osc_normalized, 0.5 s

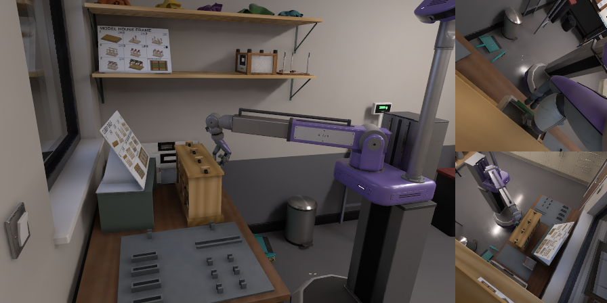R 653 -356 206, 38 12 -92, -92 -3 -39, 15, tips 15 32 122, 23 62 123, 6 62 123, -9 30 74, -17 31 65. Base. Camera 1027 1070 757, -27 -91 -31, -96 28 3

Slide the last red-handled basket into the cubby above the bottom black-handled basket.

[0.022, 0.010, 0.042, -0.104, -0.492, -0.042, 0.69, 0.000, 0.000, 0.000, 0.000, 0.000, 0.000, 0.000, 0.000, 0.000, 0.002, 0.007, 0.018, -0.007, 0.002, 0.031, 0.000, 0.000, 0.000]
